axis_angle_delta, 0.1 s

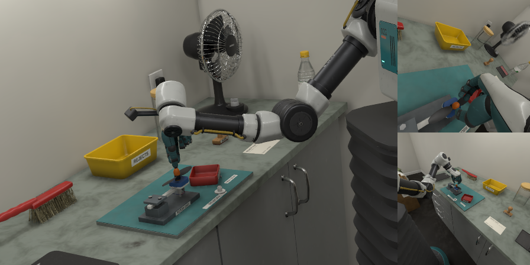R 551 -293 130, 0 0 -100, -10 -100 0, 23, tips 15 28 124, 24 65 125, 6 66 126, -10 40 66, -22 40 60. Base. Camera 709 1344 742, -13 -94 -31, -97 18 -14

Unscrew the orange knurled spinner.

position: 0.0 -0.1 -0.6; rotation: 0.01 0.01 -1.00 6.5; thumb: 0.0 0.0 0.0; index: 0.0 0.1 0.0; middle: 0.1 0.0 0.0; ring: 0.0 0.0 0.0; little: 0.0 0.0 0.0
base: 0.0 0.0 0.0
